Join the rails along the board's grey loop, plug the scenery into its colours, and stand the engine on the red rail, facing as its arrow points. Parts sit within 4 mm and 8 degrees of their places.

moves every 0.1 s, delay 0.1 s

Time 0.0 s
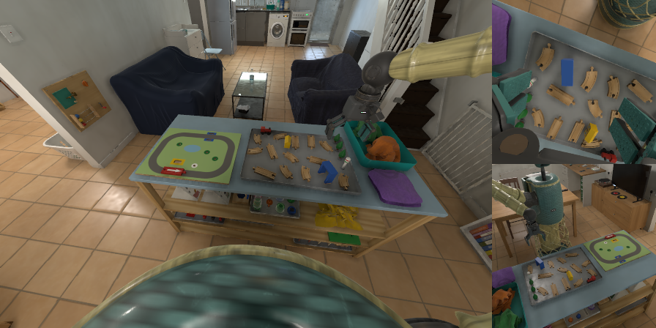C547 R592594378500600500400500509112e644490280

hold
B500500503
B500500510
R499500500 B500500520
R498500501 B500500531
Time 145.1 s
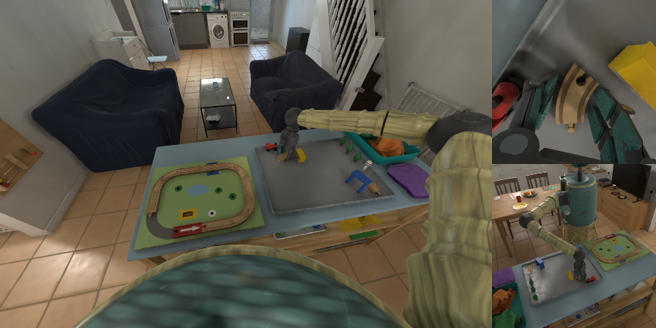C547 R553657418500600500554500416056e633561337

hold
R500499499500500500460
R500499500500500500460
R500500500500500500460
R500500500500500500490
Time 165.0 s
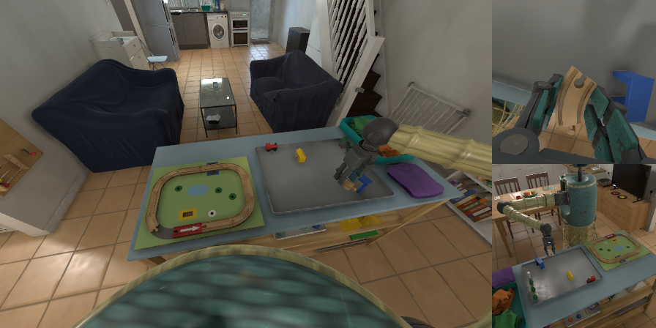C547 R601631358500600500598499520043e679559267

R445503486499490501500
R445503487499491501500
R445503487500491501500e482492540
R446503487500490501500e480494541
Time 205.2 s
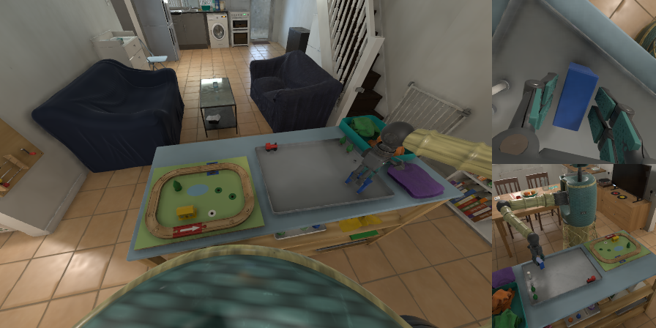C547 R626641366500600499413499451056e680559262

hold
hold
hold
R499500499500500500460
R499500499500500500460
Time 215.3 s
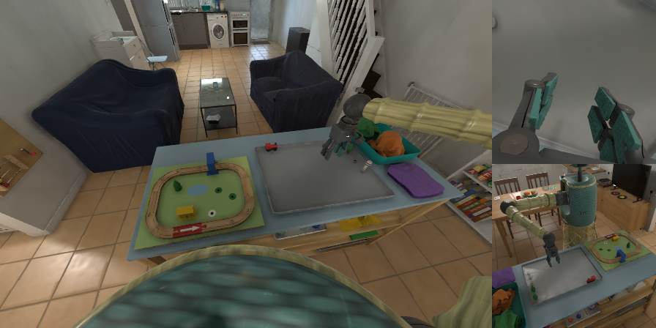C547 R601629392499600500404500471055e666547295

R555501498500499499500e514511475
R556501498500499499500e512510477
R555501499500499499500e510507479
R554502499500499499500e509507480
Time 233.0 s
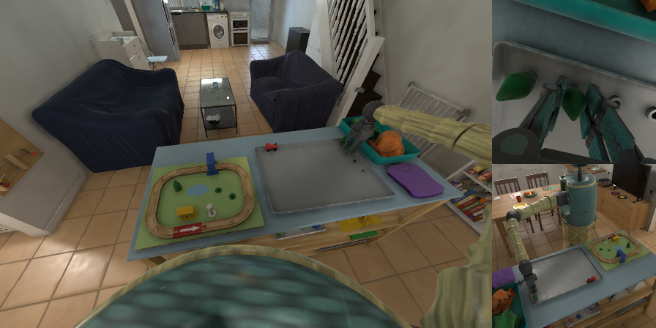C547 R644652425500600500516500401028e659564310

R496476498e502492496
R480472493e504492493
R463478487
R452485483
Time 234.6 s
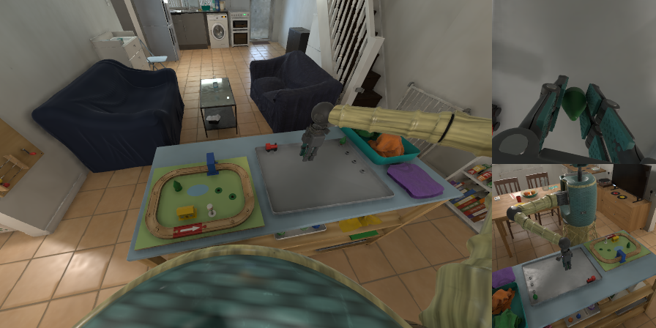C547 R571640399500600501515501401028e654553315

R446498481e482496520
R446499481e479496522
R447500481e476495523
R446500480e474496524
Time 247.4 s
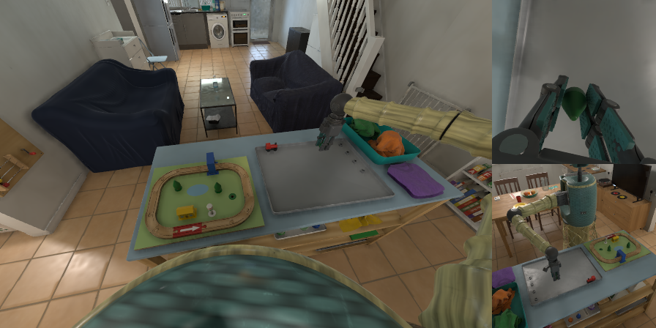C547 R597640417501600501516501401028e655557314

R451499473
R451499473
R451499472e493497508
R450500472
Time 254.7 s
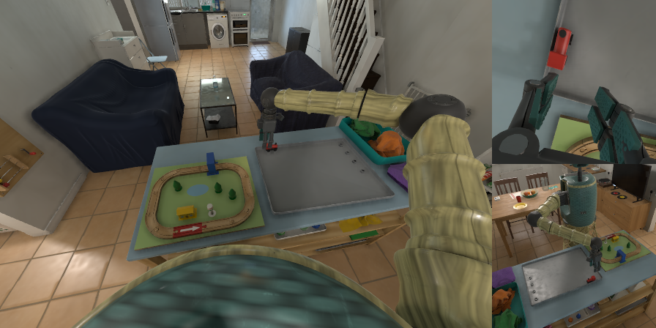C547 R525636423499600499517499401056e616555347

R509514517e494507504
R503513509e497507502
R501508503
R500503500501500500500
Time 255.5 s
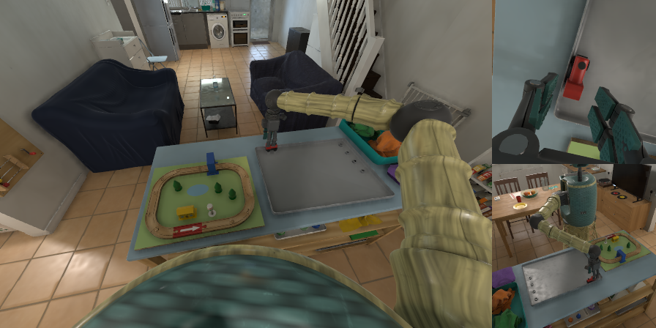C547 R530642432500600500517500402056e614559349

R499505500
R499511501500501500500
R499518501
R500520500e500512501
R500516500
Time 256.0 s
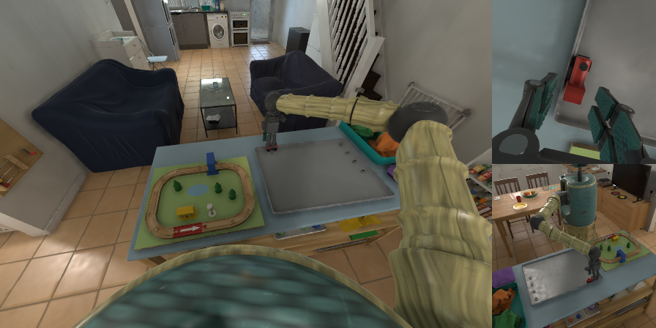C547 R530647432500600499516499401056e613561349

R500509500
hold
hold
hold
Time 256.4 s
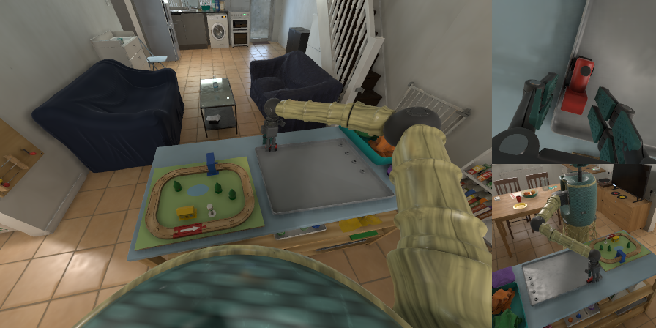C547 R530652432500600499516500401056e613564350

hold
R500500500500500500460
R500500500500500500460
R500500500500500500460
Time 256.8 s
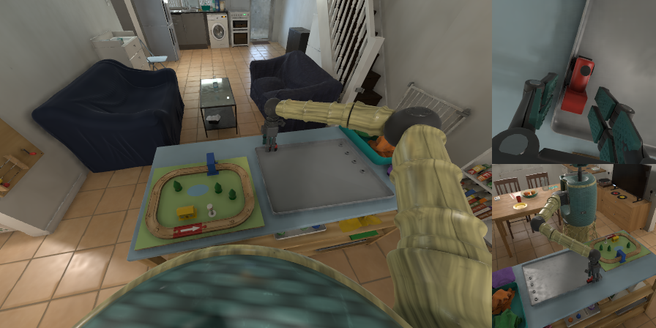C547 R530652432500600500516500401051e613564350

R500500500500500500460
R500500500500500500490
R499500500500500500490
R499500500500500500490
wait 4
R500488499
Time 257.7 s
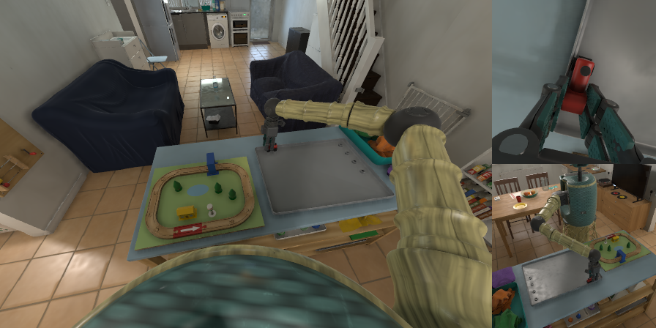C547 R530652432500600500516500401027e613564350

R499475498
R492466491e502482497
R484467480e504485496
R475475468e502485497
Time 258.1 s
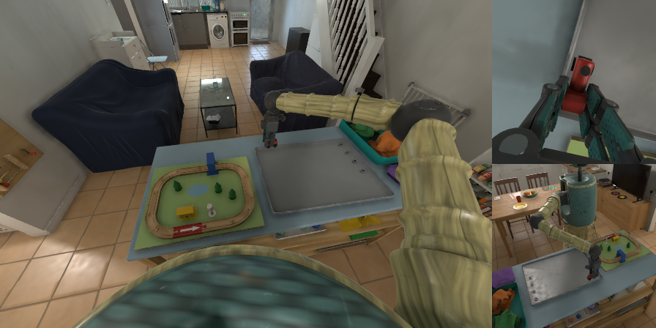C547 R528641429500600500516500401027e613558349

R469484461e500486498
R465492456e497490500
R465495455e496493501
R465496455e493491502
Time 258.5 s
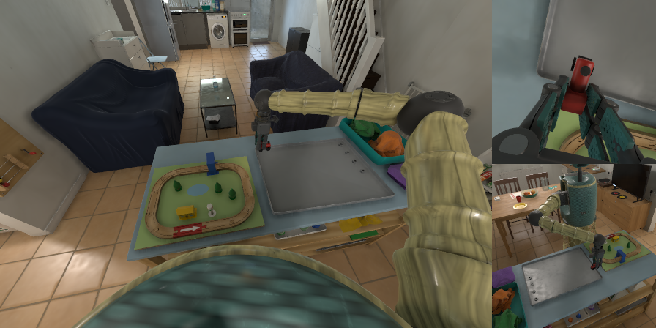C547 R517635415500600500516500401027e614553348

R464495456500500500500e489491504
R464496456e487492505
R465496456e485494506
R465496455e485494506
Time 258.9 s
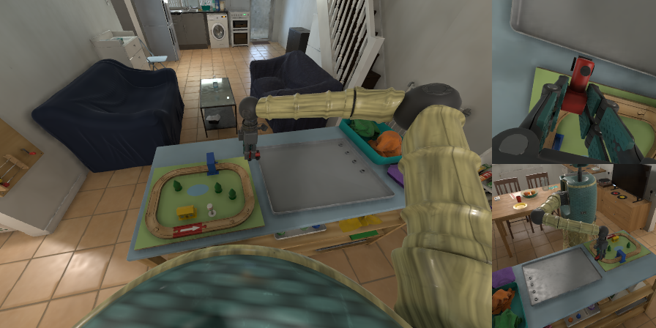C547 R500633394500600501516501401027e610549349

R465495455e482494507
R464496455e478493508
R465496456e477492508
R465496456e472494509
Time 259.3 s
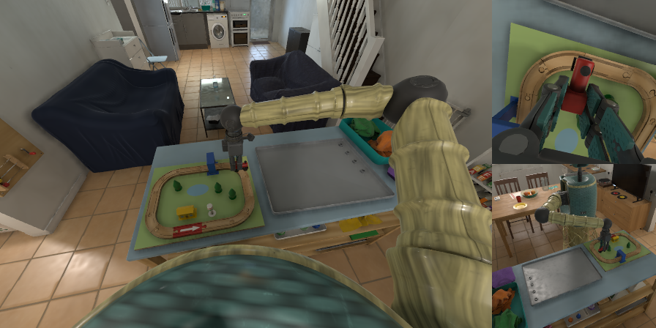C547 R487631377500600501516501401027e602546352

R465496456500499500500e471493509
R465496456e468494509
R465495456e467493508
R466496456e464493507
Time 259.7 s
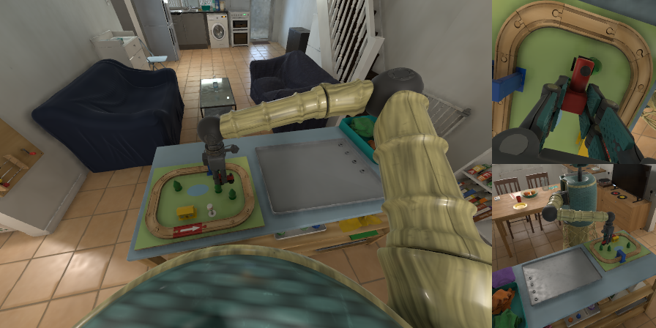C547 R470629355500600501517501401027e589543356

R466496456e461492506
R465495456e459494506
R465495456e458495505
R465498455500500501500e456497504
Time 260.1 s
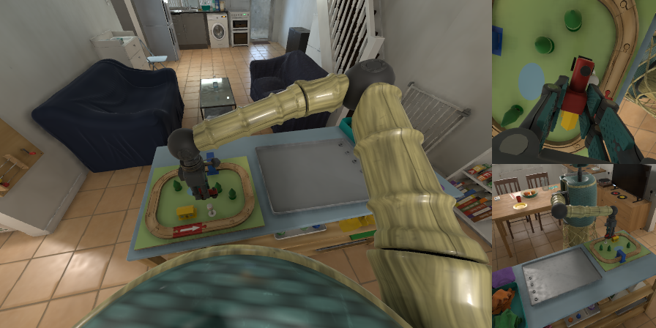C547 R455627336500600501517501401027e572539359

R466501456e454497502
R468508459e453501501
R472516464e457507501
R481525476e466513501
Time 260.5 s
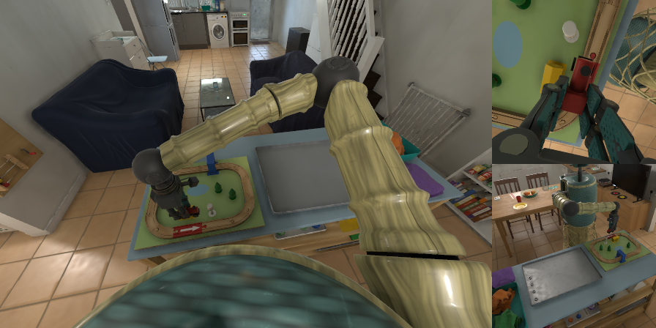C547 R441629318500600502517502401027e551538360

R490528488e480515502
R497524495e492515503
R500517498e496511502
R500508500
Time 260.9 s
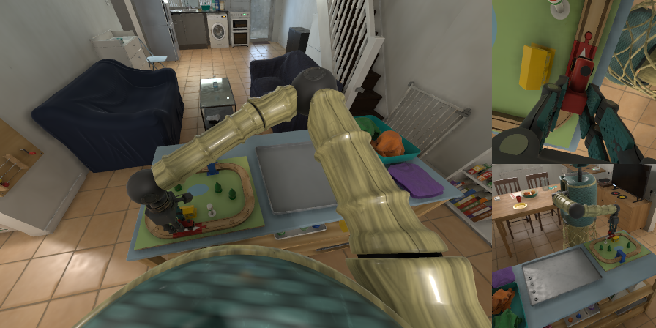C547 R437640313500600501517501401027e541544360

hold
hold
hold
R500506501500500499500
R500511501501500498500
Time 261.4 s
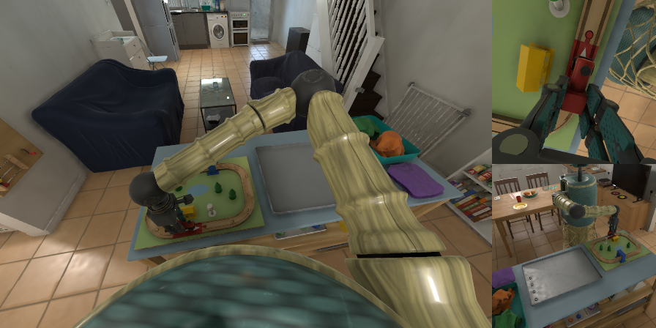C547 R437641313499600502517502401027e541545361

R500511501
R500507500
R500504500
R500503500
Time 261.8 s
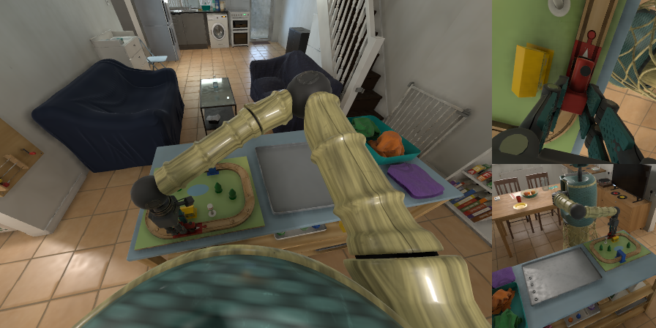C547 R437645313501600502517502401027e539546361

hold
hold
hold
R500500500500500500529
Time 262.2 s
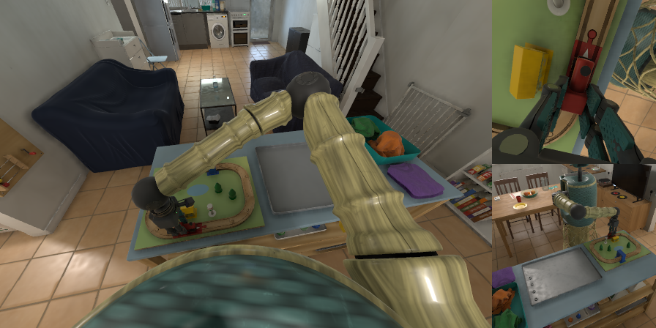C547 R437646313501600502517502401027e538546361

hold
hold
hold
hold
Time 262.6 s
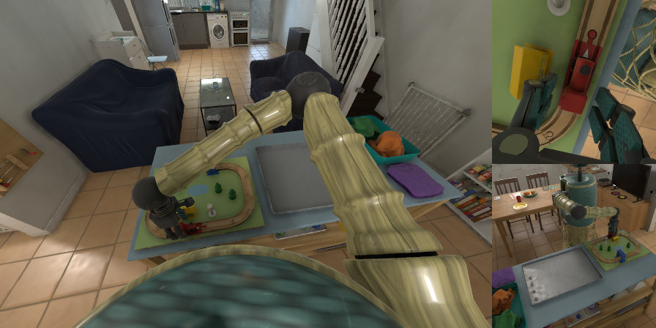C547 R437646313501600502517502401056e538546361

hold
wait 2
R500491499e503499500
R500480499e505493499
R500470500e508485498
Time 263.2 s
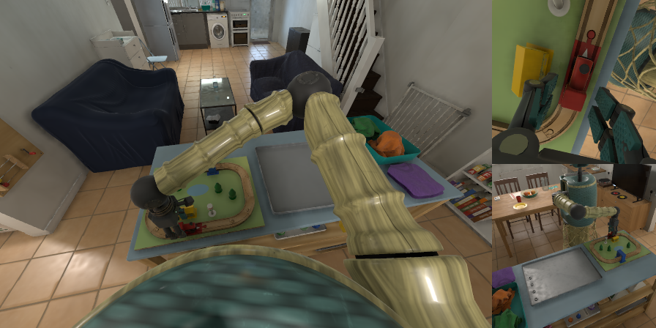C547 R437644313501600502517502401056e539546361

R500464500e507480496
R500461500e509479496
R500462500e509480496
R500468500e506484496
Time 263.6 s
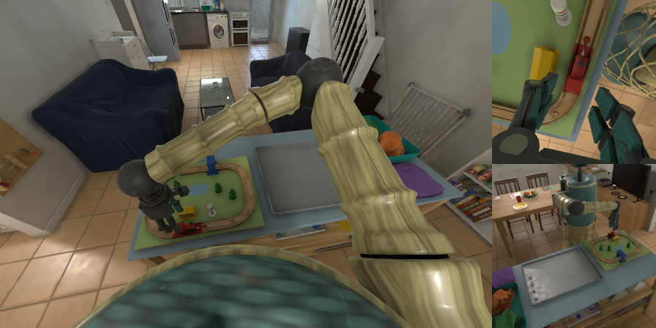C547 R437628313501600502517502401056e542538359

R500477500
R500487500
R500496500
hold
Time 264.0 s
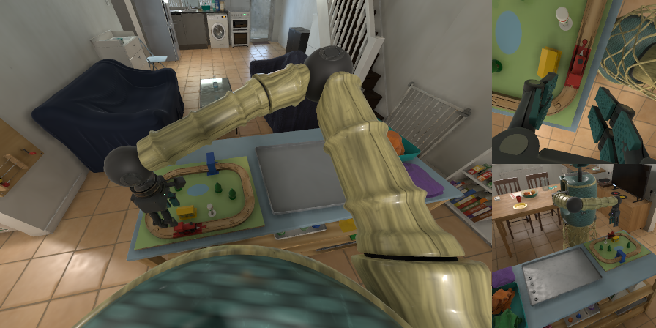C547 R437619313501600502517502401056e544533358

hold
hold
hold
hold
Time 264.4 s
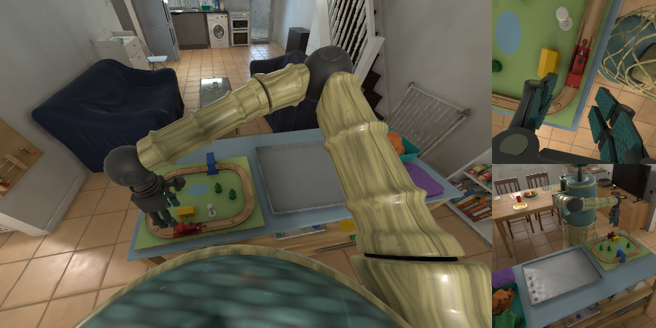C547 R437620313501600502517502401056e544533358

hold
hold
hold
hold
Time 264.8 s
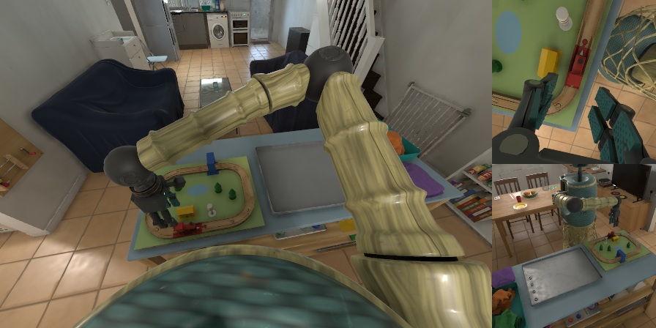C547 R437620313501600502517502401056e544533358

done
